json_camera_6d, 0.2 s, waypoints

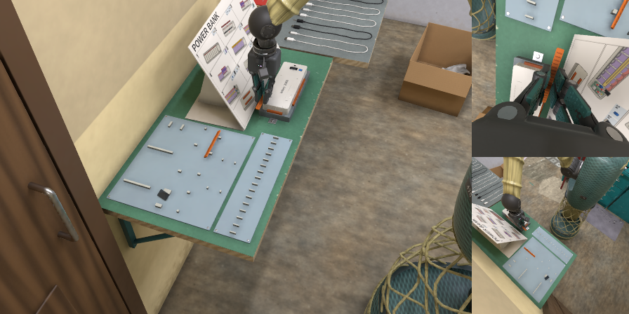R 81 -186 1307, 3 67 74, -93 -25 27, 11. Camera 926, -3 -67 -74
{"arm": {"position": [0.081, -0.186, 1.307], "rotation": [-0.364, 0.694, -0.621, -0.931, -0.251, 0.265], "gripper": 0.011}}

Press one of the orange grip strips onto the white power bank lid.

{"arm": {"position": [0.103, -0.218, 1.334], "rotation": [-0.364, 0.698, -0.616, -0.931, -0.251, 0.266], "gripper": 0.008}}
